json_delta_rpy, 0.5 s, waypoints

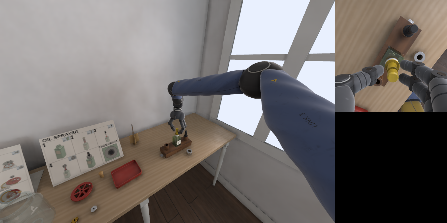R 864 187 188, 0 -1 -100, -19 -98 1, 30, tips 0 -26 176, 15 27 177, -15 26 178. Base. Camera 146 27 716, 85 28 -44, 31 -95 0

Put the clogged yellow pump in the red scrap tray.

{"arm": {"position": {"x": -1.0, "y": -1.2, "z": -4.4}, "rotation": {"roll": 0.1, "pitch": -0.1, "yaw": 0.1}, "grip": 0.19, "thumb": {"thumb_x": 0.0, "thumb_y": 1.6, "thumb_z": 0.1}, "index": {"index_x": 0.0, "index_y": -2.2, "index_z": 0.1}, "middle": {"middle_x": 0.0, "middle_y": -1.9, "middle_z": -0.3}}, "base": {"forward": 0.1, "left": 0.0, "turn_left": 0.0}}
